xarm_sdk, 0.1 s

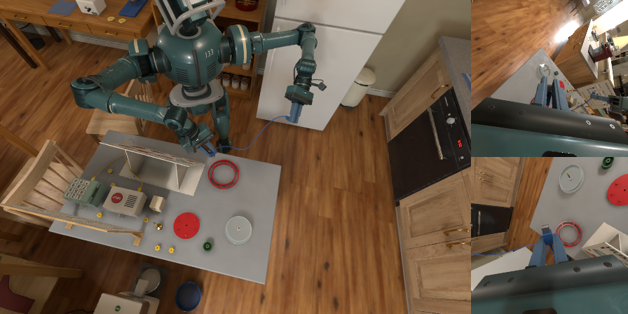R 506 -30 374, 24 45 -86, 20 -89 -41, 15. L 475 316 426, 73 -43 -53, -10 -84 53, 11. Base. Camera 951 -93 1151, -45 17 -88, 28 96 4
right.set_servo_cartesian([505.8, -29.6, 374.5, -154.6, -17.6, 4.6])
right.set_gripper_position(115)
left.set_servo_cartesian([475.3, 315.8, 425.8, 134.7, -41.3, 26.7])
left.set_gripper_position(82)
base.move(0.0, 0.0, 0.0)

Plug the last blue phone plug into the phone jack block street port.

right.set_servo_cartesian([527.2, -76.3, 370.6, -159.5, -21.5, 5.8])
right.set_gripper_position(0)
left.set_servo_cartesian([507.7, 279.3, 433.6, 131.1, -39.2, 28.1])
left.set_gripper_position(0)
